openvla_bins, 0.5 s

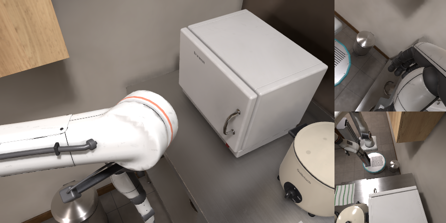R -67 183 605, 20 80 56, -49 -41 77, 99, tips 21 6 177, 30 127 178, 6 127 178, -18 127 173, -39 137 151. Camera 1802, -1 -67 -74

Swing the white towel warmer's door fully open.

152 102 178 107 179 83 110 128 141 128 128 112 128 128 112 128 128 112 128 128 116 130
